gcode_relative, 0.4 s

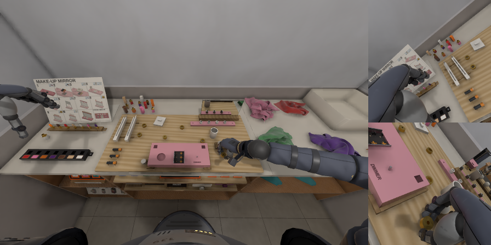R 437 -206 864, 0 0 -100, 87 50 0, 19, tips 15 27 125, 24 61 126, 6 62 125, -10 42 60, -22 41 54. L 383 430 1192, 0 0 -100, -100 0 0, 96, tips 15 12 123, 21 -106 124, 4 -106 125, -13 -107 122, -28 -104 102. Base. Head 0 48. Camera 129 0 1455, 67 0 -74, 0 -100 0

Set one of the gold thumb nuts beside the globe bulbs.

T1 G91 G1 X0.0 Y0.2 Z-27.5 A0.0 B0.0 C0.0 S4.0
T1 M100 (thumb) 0.8 2.3 0.0
T1 M100 (ring) 0.0 -0.2 1.1
T1 M100 (little) 1.0 0.2 1.9
